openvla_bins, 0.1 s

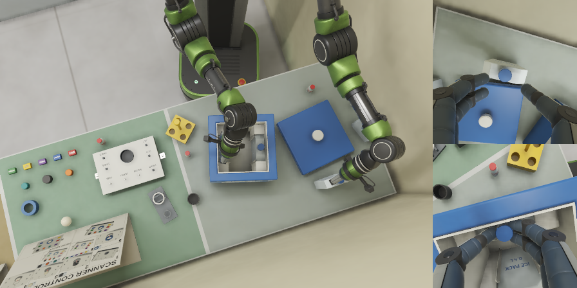R 23 14 1168, -16 11 98, 13 -98 13, 16, tips 0 -20 145, 12 13 147, -12 13 147. L 440 114 1148, 7 30 95, -89 45 -7, 45, tips 0 32 145, 12 -30 147, -12 -30 147. Base. Camera 1350, 1 -15 -99

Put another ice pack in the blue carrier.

129 128 125 128 128 128 41 128 127 128 128 129 128 128 129 128 129 130 134 128 128 128 76 128 127 128 128 130 128 128 130 128 128 128 128
